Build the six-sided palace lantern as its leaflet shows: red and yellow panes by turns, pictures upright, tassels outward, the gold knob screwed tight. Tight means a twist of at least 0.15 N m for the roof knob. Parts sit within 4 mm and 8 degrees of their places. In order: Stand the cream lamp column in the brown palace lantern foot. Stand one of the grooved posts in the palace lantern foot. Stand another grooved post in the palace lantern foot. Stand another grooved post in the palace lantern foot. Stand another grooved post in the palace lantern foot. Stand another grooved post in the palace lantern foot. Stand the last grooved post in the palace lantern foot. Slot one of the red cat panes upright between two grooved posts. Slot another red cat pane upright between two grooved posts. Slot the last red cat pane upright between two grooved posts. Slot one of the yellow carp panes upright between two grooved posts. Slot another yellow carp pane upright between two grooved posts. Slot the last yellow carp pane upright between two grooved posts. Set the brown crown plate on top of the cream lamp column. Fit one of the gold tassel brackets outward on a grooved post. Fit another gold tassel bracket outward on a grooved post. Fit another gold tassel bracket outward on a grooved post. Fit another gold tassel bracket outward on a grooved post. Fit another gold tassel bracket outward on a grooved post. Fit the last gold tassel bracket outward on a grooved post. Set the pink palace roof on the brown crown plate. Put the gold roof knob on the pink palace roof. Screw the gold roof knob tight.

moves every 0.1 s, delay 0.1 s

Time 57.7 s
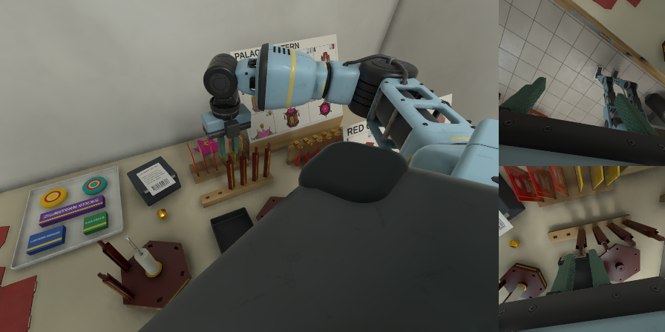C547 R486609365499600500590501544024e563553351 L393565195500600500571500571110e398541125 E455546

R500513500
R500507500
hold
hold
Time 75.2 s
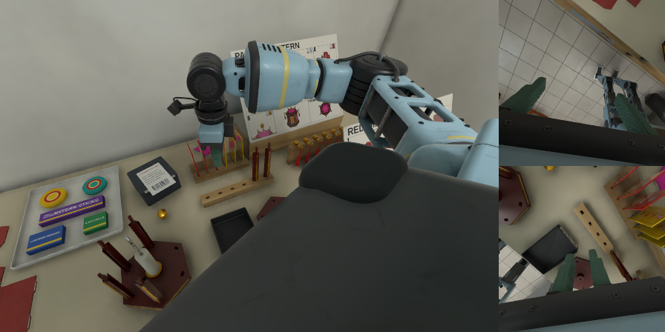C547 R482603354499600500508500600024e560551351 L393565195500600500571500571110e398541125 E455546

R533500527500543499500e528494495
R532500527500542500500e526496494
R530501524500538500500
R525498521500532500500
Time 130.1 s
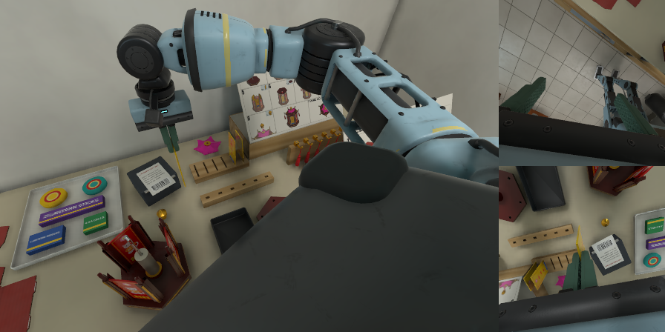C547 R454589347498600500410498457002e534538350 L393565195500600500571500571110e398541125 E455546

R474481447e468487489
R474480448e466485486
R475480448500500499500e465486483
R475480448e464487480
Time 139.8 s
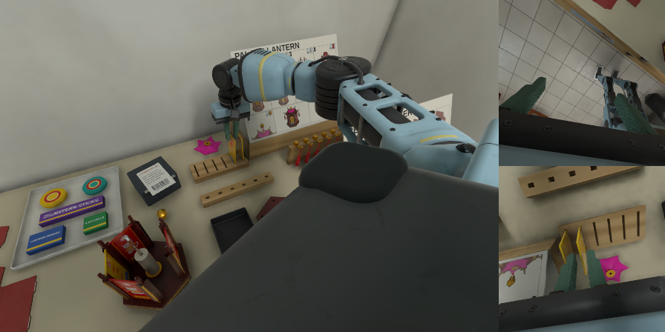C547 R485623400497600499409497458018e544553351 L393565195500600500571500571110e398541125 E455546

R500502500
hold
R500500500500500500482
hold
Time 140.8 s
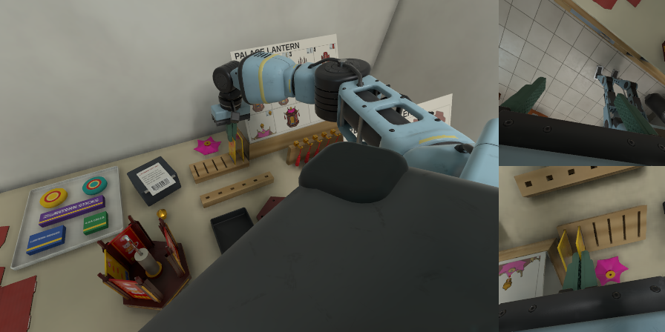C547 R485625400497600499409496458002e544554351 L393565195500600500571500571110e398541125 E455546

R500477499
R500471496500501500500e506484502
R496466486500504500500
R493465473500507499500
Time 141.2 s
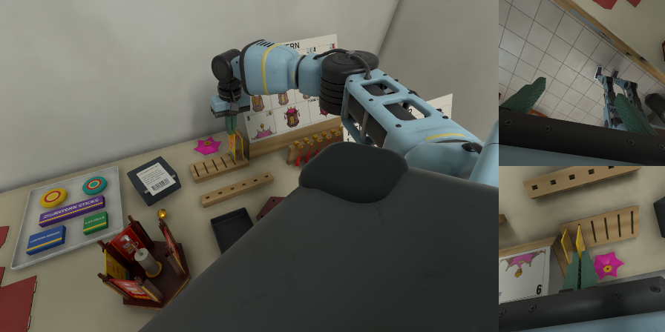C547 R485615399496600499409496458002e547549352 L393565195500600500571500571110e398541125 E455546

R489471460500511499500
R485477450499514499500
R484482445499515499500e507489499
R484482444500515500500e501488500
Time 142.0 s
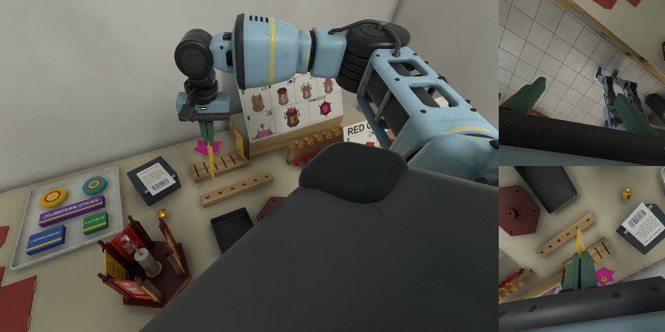C547 R473594358497600501400497497002e552538352 L393565195500600500571500571110e398541125 E455546

R483482443499515500500e479489498
R484483443500515499500e474488497
R484483444500516499500e470486495
R483481445499516500500e467484492
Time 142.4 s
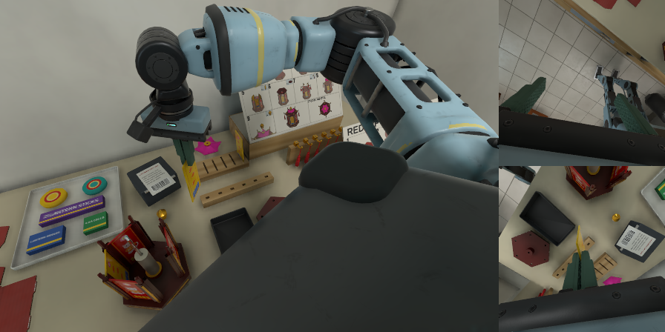C547 R466587333498600501402498520002e542533351 L393565195500600500571500571110e398541125 E455546

R484483445499515499500e465484490
R484483445500515499500e463482487
R485484448500515500500
R486485453499513500500
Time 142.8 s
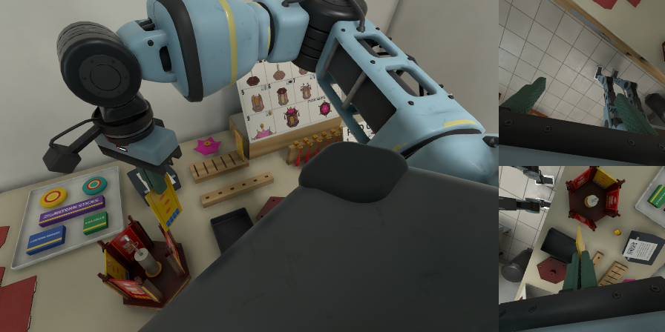C547 R459579308500600501409499542002e526526346 L393565195500600500571500571110e398541125 E455546

R490492464499510500500
R493500476499507500500
R496507487499504500500
R499511496
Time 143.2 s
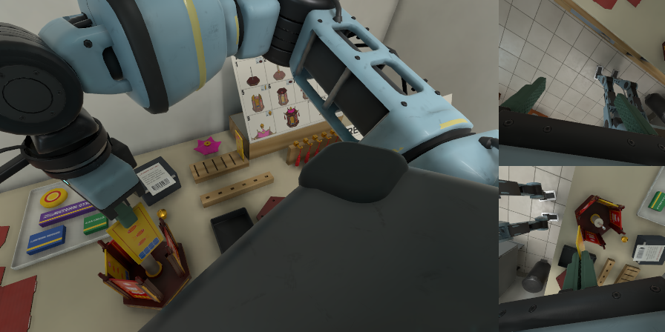C547 R454575292500600500417500556002e515522340 L393565195500600500571500571110e398541125 E455546

R500508500
R500503500
hold
R500500500
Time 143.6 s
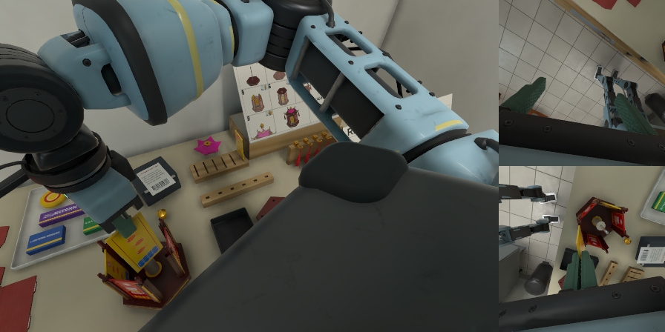C547 R454578291500600500418500557002e514523340 L393565195500600500571500571110e398541125 E455546

R500501501
R500505501
R500510500
R499515500e498504500
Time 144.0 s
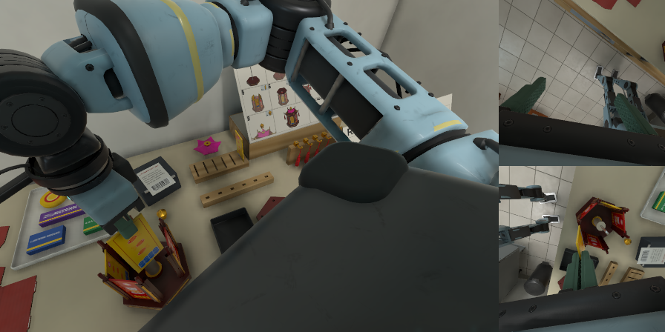C547 R454580291500600500418500557002e514524340 L393565195500600500571500571110e398541125 E455546

R500518500
R500515500
R500512500
R500509500
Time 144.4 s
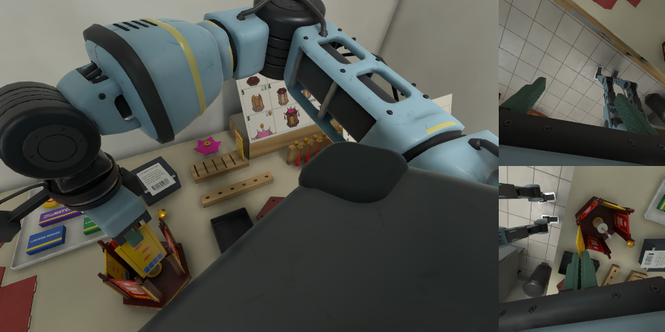C547 R454587291500600500418500557002e513527341 L393565195500600500571500571110e398541125 E455546

R500507500
R500504500
hold
hold
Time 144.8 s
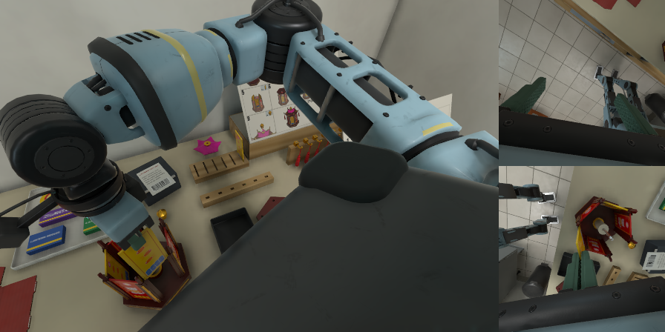C547 R454589291500600500418500557002e512528341 L393565195500600500571500571110e398541125 E455546

hold
R500505500
R500512500
R500520500
R501526500
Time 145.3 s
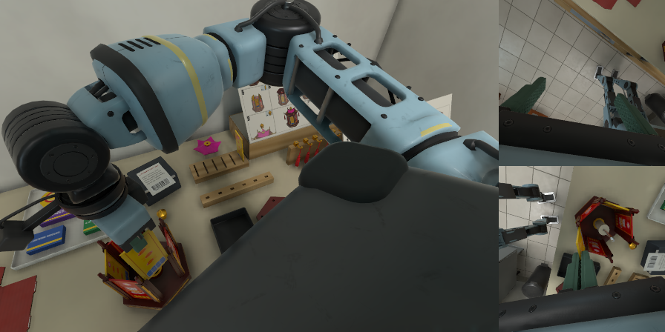C547 R454592291500600500418500557002e512530341 L393565195500600500571500571110e398541125 E455546

R500529500
R500530500e497513500
R500530500
R500529500
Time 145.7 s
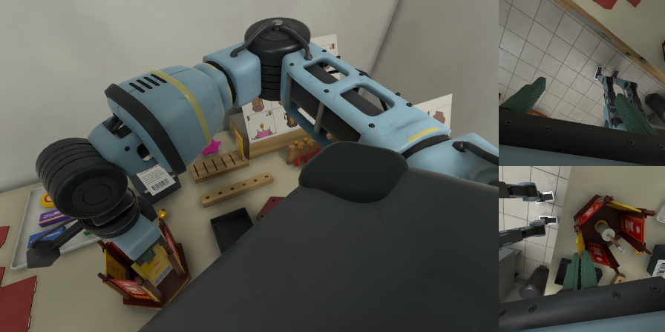C547 R454604291500600500418500557002e511536341 L393565195500600500571500571110e398541125 E455546

R501527500
R501523500
R500516500
R500510500
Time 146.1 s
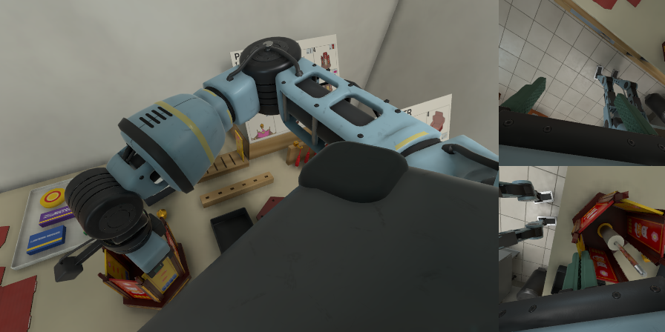C547 R454616291500600499418500557002e510543341 L393565195500600500571500571110e398541125 E455546

hold
hold
R500501500501500500516
hold
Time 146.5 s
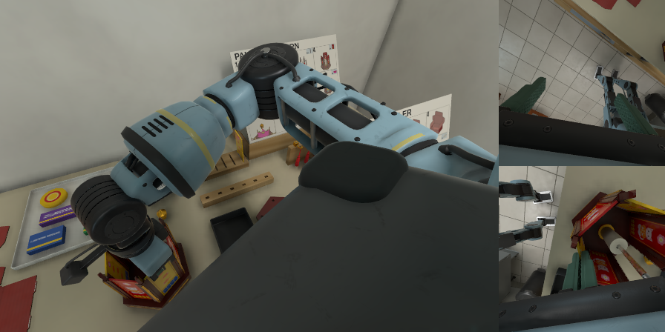C547 R454619291500600500418500557002e510545341 L393565195500600500571500571110e398541125 E455546

R500501500500500500500
hold
hold
hold
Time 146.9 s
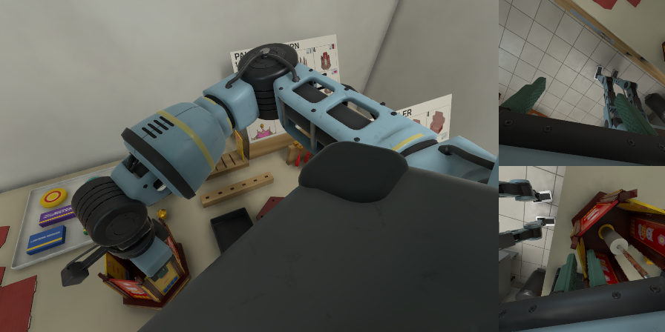C547 R454619291500600500418500557018e509545341 L393565195500600500571500571110e398541125 E455546

R500493500
R500484501
R501475503500501500500
R503470507500504500500e508480503
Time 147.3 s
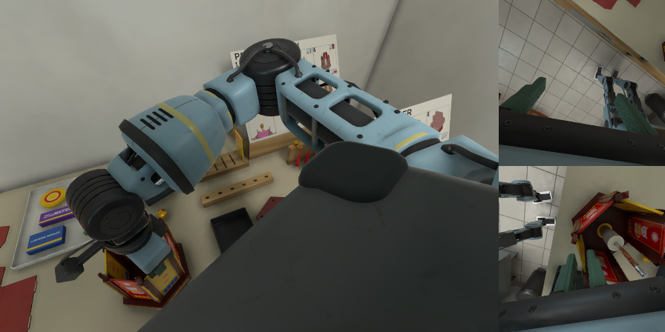C547 R454614291499600500418500557018e510543341 L393565195500600500571500571110e398541125 E455546

R506473518500510500500
R511480530500517499500
R516491544500524499500
R519500554500529500500
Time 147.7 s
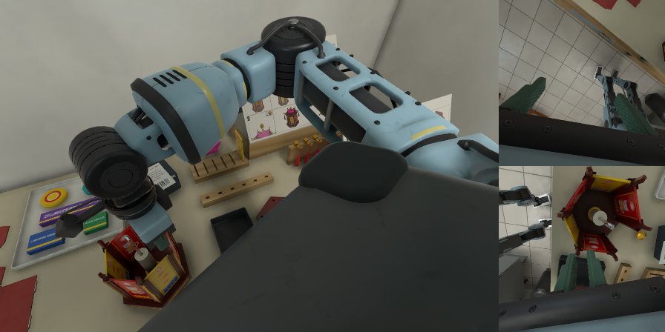C547 R458604301500600500431500572018e518536345 L393565195500600500571500571110e398541125 E455546

R521505559500532500500e545502513
R521505560500533500500e543501510
R521505560500533500500e540503507
R521505559500532500500e536505504
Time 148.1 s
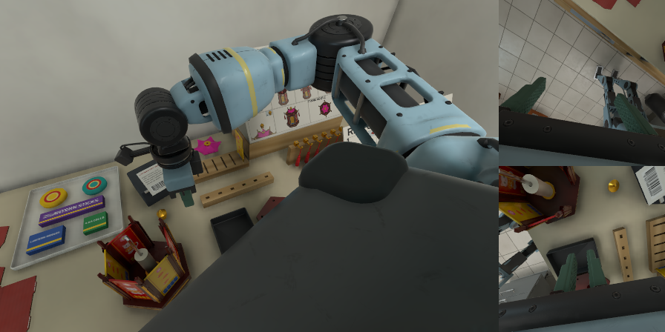C547 R467605327500600499473500596018e537537350 L393565195500600500571500571110e398541125 E455546

R521504559500532500500e532505502
R521505559500533499500e526505501
R521506559501533499500e520504500
R520505560501532500500e516503499
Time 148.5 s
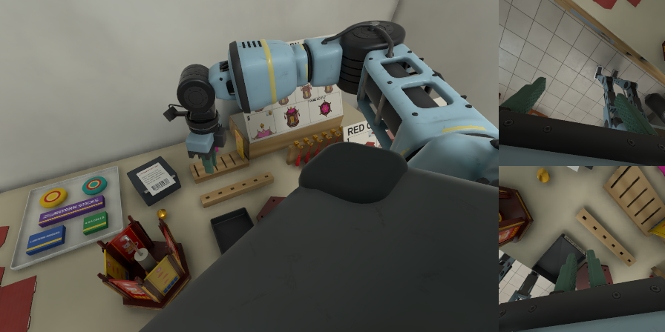C547 R476607354500600499523501597018e551539352 L393565195500600500571500571110e398541125 E455546

R521505560500532500500e511503499
R521505560500532500500e505504500
R521505559501532500500e499505501
R520505557501531499500e493505501
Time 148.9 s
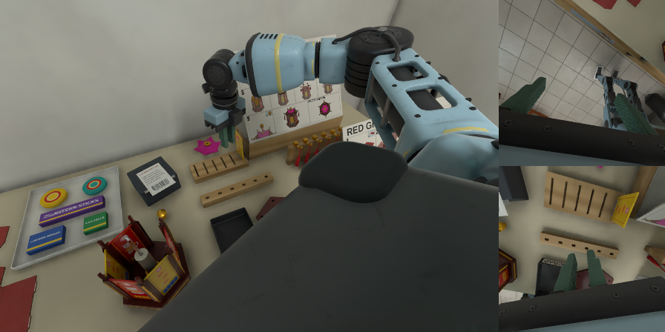C547 R486610381499600499567501574018e556541352 L393565195500600500571500571110e398541125 E455546

R516505549501527500500e489505501
R512506538501521500500
R507508524501512500500
R503513510500505500500
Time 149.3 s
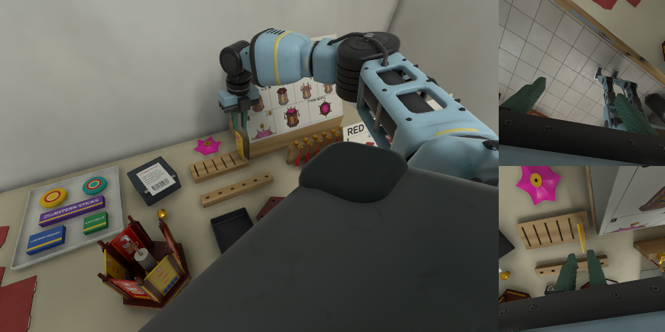C547 R493612400499600499590501545018e552543352 L393565195500600500571500571110e398541125 E455546

R500508503
R499502500501500500500
hold
hold
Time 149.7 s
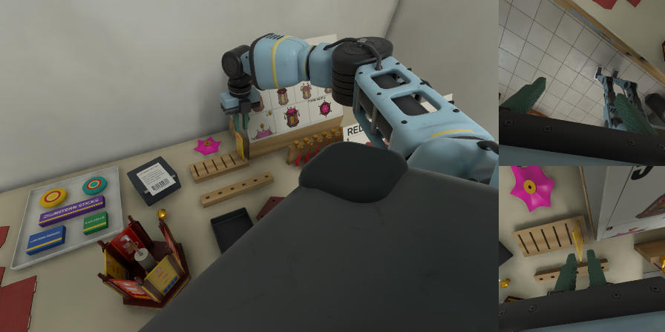C547 R493615402499600500591501542018e551545352 L393565195500600500571500571110e398541125 E455546

R499505499500500499500
R497510499501500498500
R496515498501500497500
R498517498501500497500
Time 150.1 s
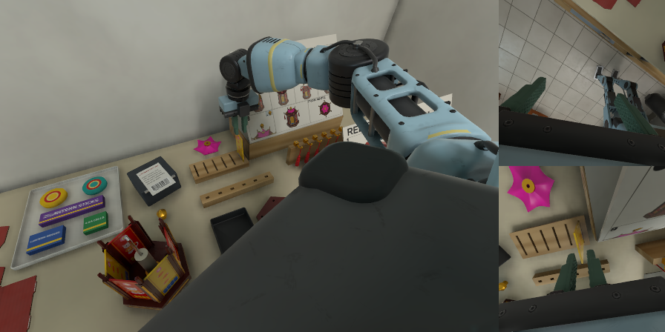C547 R492618401501600501591499542018e549546352 L393565195500600500571500571110e398541125 E455546

R499516499
R500512500
hold
R500502500
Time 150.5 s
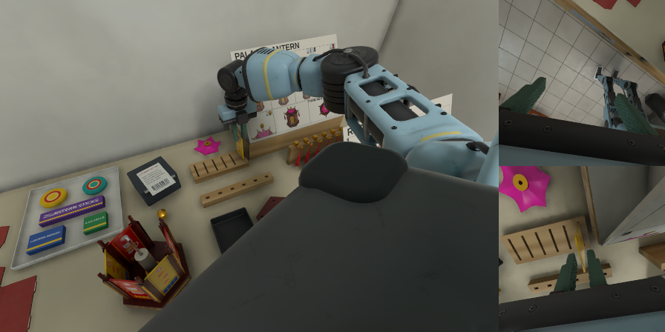C547 R492624401503600501591496542018e547549352 L393565195500600500571500571110e398541125 E455546

R500500500500500500482
hold
hold
hold
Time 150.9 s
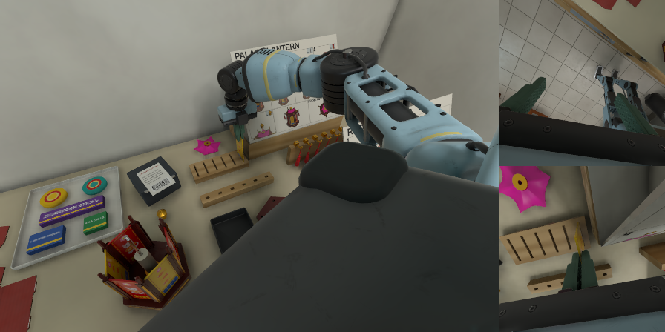C547 R492624401503600501591496542002e547549352 L393565195500600500571500571110e398541125 E455546

hold
hold
R500493500
R499486500
R498478499500499500500
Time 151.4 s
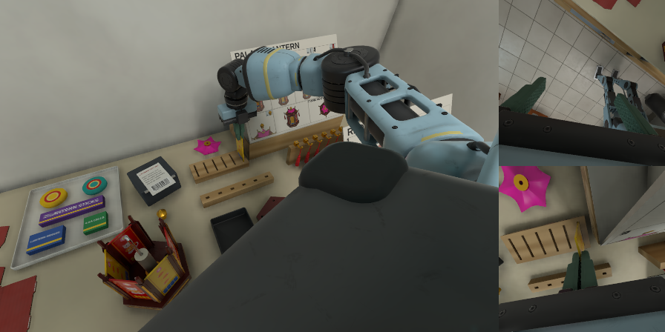C547 R492621401503600501591497542002e547548352 L393565195500600500571500571110e398541125 E455546

R497473495500498500500e506484500
R492470484500495500500
R486472472500491500500
R479474462500487501500
